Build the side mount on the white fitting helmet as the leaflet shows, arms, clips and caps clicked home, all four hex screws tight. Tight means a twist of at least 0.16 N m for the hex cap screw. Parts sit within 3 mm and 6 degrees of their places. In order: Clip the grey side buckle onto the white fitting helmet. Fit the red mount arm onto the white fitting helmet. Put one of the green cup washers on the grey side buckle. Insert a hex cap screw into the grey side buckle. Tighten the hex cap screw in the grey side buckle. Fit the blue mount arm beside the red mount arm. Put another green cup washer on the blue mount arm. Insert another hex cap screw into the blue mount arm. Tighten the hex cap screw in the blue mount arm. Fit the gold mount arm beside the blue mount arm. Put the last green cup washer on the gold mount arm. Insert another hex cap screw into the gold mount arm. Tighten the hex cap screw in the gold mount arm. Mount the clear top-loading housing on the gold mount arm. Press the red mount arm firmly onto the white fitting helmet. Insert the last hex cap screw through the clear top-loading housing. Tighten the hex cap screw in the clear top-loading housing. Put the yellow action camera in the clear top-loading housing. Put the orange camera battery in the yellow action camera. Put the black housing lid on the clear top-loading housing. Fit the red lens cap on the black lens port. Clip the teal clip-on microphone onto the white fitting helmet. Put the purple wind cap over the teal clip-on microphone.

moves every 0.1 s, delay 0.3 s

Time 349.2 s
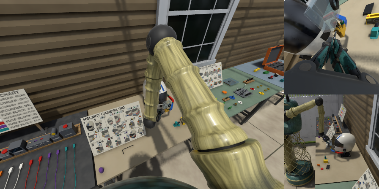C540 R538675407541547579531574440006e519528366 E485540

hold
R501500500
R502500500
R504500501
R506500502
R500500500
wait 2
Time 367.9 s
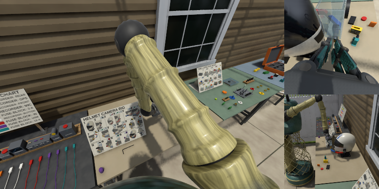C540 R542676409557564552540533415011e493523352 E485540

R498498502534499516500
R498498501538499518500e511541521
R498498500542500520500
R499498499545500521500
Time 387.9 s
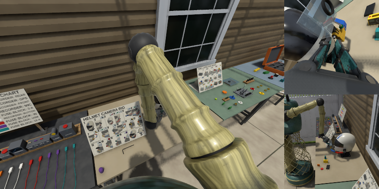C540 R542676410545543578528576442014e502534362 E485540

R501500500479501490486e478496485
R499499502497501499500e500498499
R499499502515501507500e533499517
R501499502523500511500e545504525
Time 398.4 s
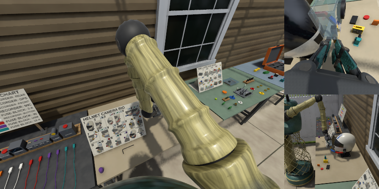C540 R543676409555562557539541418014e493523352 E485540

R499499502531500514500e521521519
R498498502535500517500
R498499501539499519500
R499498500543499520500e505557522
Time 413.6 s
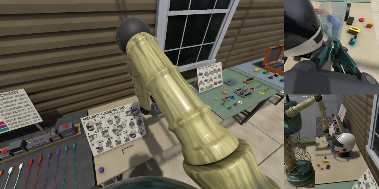C540 R543675409558565549540530413007e495521353 E485540

hold
hold
R500500500
R500500500505500503500
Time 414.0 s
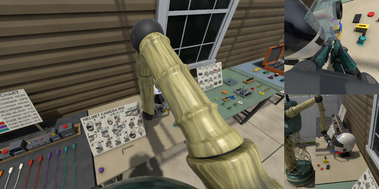C540 R542676409551558564536553423007e505523359 E485540

R500499501518500508500e512514511
R499499501524500511500
R499500501515499508500
R499500500
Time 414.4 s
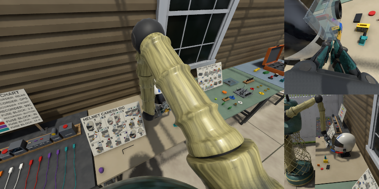C540 R542676409550557565534556425007e506523360 E485540

R499500500501500501500
hold
hold
R499500500514499507500
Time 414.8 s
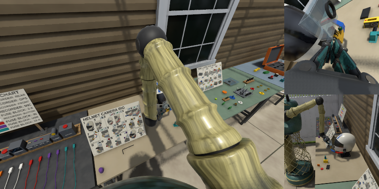C540 R542675409545546577528574439007e509528363 E485540

R499499500526499513500e506532514
R499500500519499510500
hold
hold
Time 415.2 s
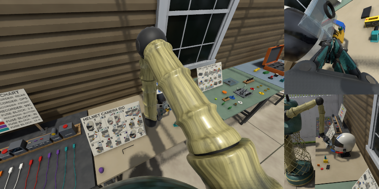C540 R542675410544541580525580446007e510531364 E485540

R499499500514500507500
R499499500526500512500
R499500499519499509500e503530509
R499500499508499504500
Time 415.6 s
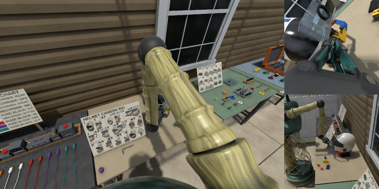C540 R542675410540530586518590460007e511537367 E485540

R499500499
R499501499500500500500
hold
R499500499502500501500
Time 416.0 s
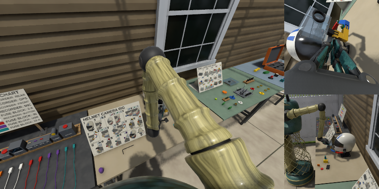C540 R542674410538512592507599485007e512548370 E485540

R499499499514500507500
R499499499524500512500e498535506
R498500498518499509500
R498501498507499503500
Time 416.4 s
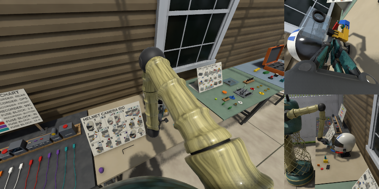C540 R543674410538510592507599486007e512549370 E485540

hold
hold
R499500499504500503500e487507496
R498500499508500504500e477513493
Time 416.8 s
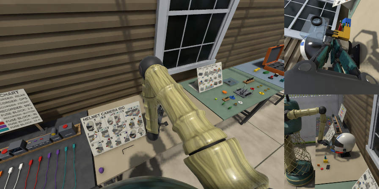C540 R542674410538493592496599510007e511559372 E485540

R498500499506500503500
hold
hold
R497502499483500492510
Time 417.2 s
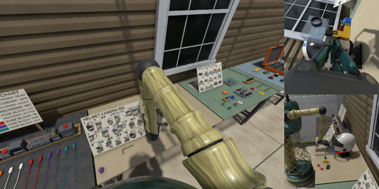C540 R542674410538489592493599514007e506562371 E485540

R496503500465501484507
R497502499457501480500
R501501499455501479500
R502501499457501481500
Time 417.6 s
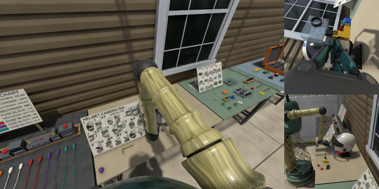C540 R542674410538493592497600509009e504559369 E485540

R502501499460501482500e494451479
R501500499463501484500
R500499499470501487500
R500499499475501489500
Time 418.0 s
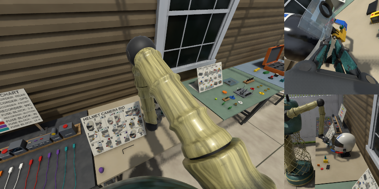C540 R542675410543538582525582448014e499534361 E485540

R501499499477501490500e482493486
R500499500483501493500
hold
hold
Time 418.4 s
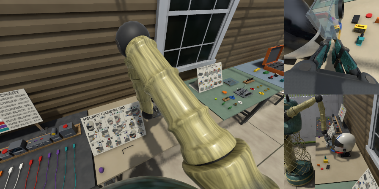C540 R543676409554561558538543418014e492524352 E485540

hold
hold
R500500500500500500486
Re505499502
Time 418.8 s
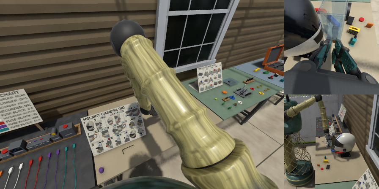C540 R543676409558566548540528413014e489523350 E485540

Re509497504
hold
R501499500502500501500e508498504
R501499501511500505500e525499513
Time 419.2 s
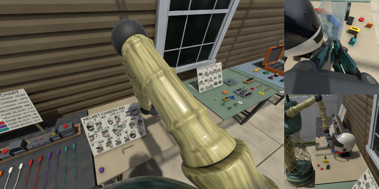C540 R543675409558566548540528413007e491522351 E485540

R500500501520499509500e540499521
R500500501520499509500
R500500501511500505500e514504509
hold
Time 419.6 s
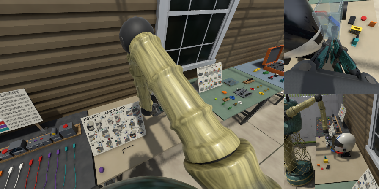C540 R543675409555563555538540416006e497521354 E485540

hold
hold
hold
R500499500502499501500
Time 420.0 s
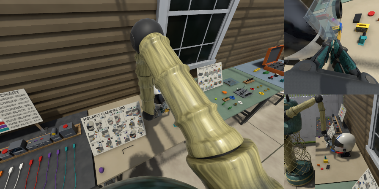C540 R543676409552558563535553423006e505523359 E485540

R500499501514500507500
R500499501525500512500
R499500500519499509500
hold
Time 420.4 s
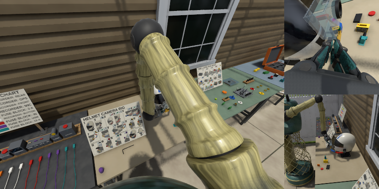C540 R543675409550556566534557425006e505523359 E485540

R499500500
hold
hold
R500500500509500504500e505510506
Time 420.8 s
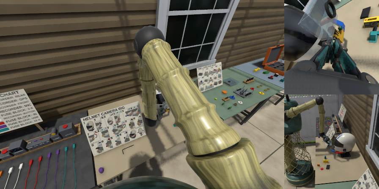C540 R542675409545546577528574439006e507529362 E485540

R499499500523500511500
R499499500522499511500
R499500499511499505500
R499500499
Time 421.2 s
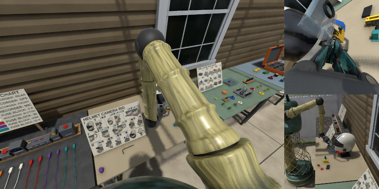C540 R542675410544543579526578443006e508530363 E485540

hold
hold
R499499499509500505500e504513505
R499499500523500511500
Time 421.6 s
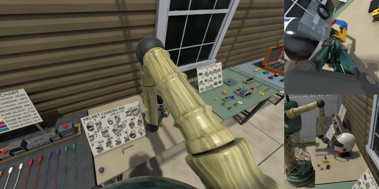C540 R542675410541530586518590460006e509538366 E485540

R499499499522499510500
R499500499511499505500
hold
hold
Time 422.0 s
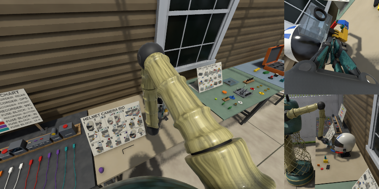C540 R542674410539516591509597479006e510544368 E485540

R499500499514500507500
R499499498526500512500e498538507
R499500498520500508500
R499500498
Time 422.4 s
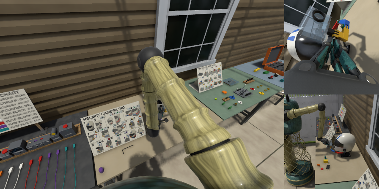C540 R542674410538510592505599487006e510548370 E485540

hold
R499500498500499501500
hold
hold
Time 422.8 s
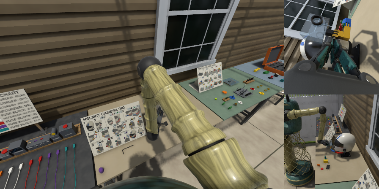C540 R542674410538492592497599510006e510559371 E485540

R499500499505500503500e497507500
R499500498508500505500e491513498
R499501498506500503500
R499500499
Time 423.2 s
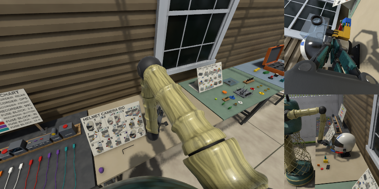C540 R542674410538492592495599511006e509559371 E485540

hold
hold
hold
R498500498501500501510
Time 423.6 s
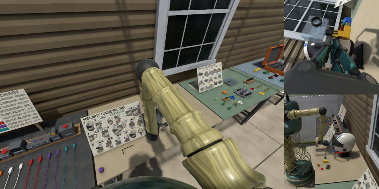C540 R543674410538487592493598517006e507562371 E485540

R497501498498500500507
R498501500483501493500
R500501502468501484500
R500501500459500480500
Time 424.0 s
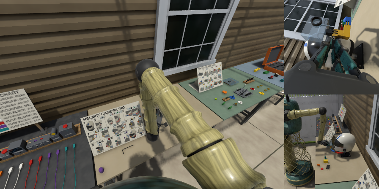C540 R542674409538487592492598517017e507562371 E485540

R500501498456501480500e496435481
R501501499457501481500
R502501499460501482500
R501501499464501483500e486464478
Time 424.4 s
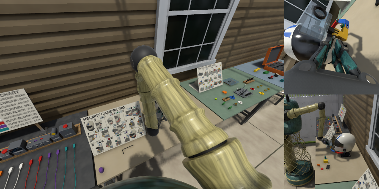C540 R542675410540523589516594469013e503546366 E485540

R500499499470501487500
R501499499475501489500
R502499499477501490500e482493486
R500500500484501493500
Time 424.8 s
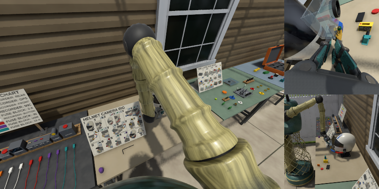C540 R542676409549553569534561428013e499526357 E485540

R499500500493501497500
hold
hold
hold
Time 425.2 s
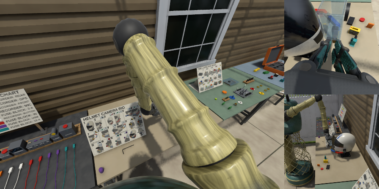C540 R543675409558565549541529413013e492522351 E485540

hold
R500500500500500500487
Re507498503
Re511496505
hold
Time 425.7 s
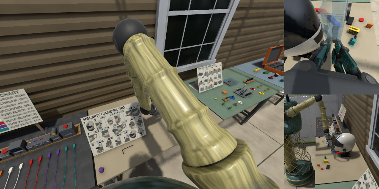C540 R543675409558565548540528413013e492522351 E485540

R501499500503500501500e508498504
R500499501511500505500e515500508
R500499501515500507500
R500500501510500505500
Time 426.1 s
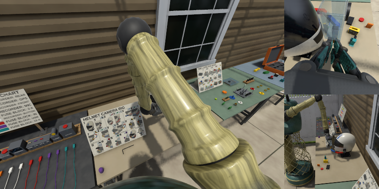C540 R542676409558565548540528413007e494521353 E485540

hold
hold
hold
hold
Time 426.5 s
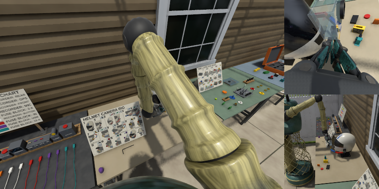C540 R542675409554561558537544418006e499522355 E485540

hold
R500499501513499506500e522504513
R499499501525499512500e538512523
R500500500520499510500e529513518
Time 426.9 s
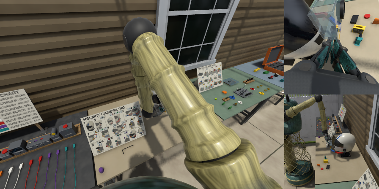C540 R543675409554561558537544418006e499522355 E485540

R500499500509500504500
hold
hold
hold
